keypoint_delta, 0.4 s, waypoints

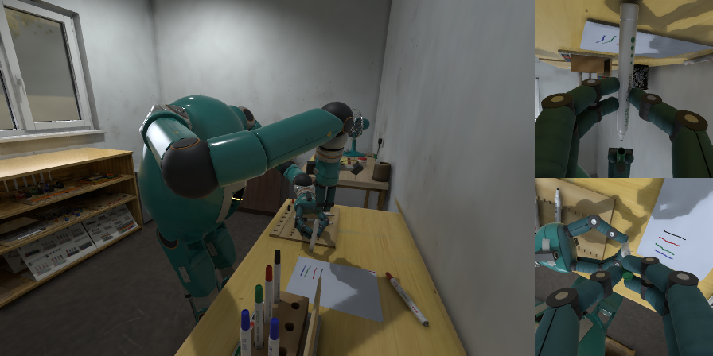R 140 244 584, 1 94 33, 2 33 -94, 0, tips 0 -9 146, 12 7 146, -12 7 147. L 139 349 629, 2 35 -94, 100 0 2, 7, tips 0 13 145, 12 -12 146, -12 -12 146. Base. Camera 428, 0 28 96, 100 -1 0

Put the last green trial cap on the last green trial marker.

R500518506500500500500500500t500503499i500499499m500495498 L500500500493502500508502501t500478489i500520491m500520491 B499500500
